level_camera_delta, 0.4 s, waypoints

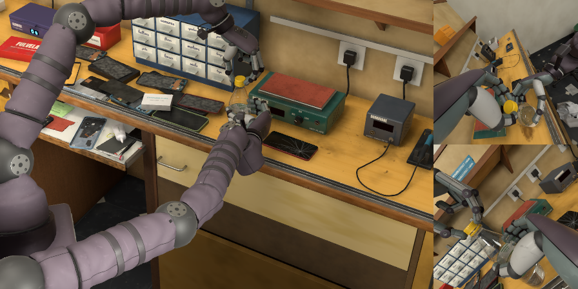R 73 1150 1685, -47 12 87, 88 0 47, 53, tips 14 7 140, 22 76 141, 5 76 141, -12 77 136, -28 72 121. L 73 1057 1684, 0 100 0, -97 0 24, 23, tips 18 -20 139, 23 -58 140, 6 -58 140, -9 -33 63, -23 -33 57. Camera 1273, 0 61 80, 100 -1 0

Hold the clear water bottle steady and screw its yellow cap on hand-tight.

R500501500500500500485t499528495i499483496m500490497r500496499l501500500 L500500500499523501484t497473492i498514494m500513494r500498496l500498495
